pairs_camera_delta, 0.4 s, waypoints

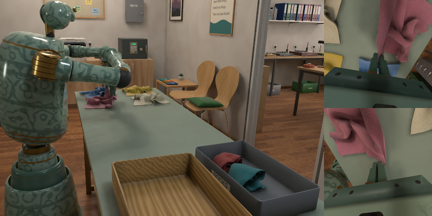R -273 -79 1613, -6 93 35, 97 -4 26, 3. L -340 -135 1818, 0 97 23, -93 8 -35, 6. Base. Camera 469, 2 -96 -28

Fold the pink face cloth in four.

R: position x=+7 y=-43 z=-30 rotation rx=+0.3 ry=+0.6 rz=-4.5 grip=-3 | L: position x=+7 y=-44 z=-25 rotation rx=+2.1 ry=+1.5 rz=-3.4 grip=+1 | base forward=+0 left=+0 turn_left=+0.0
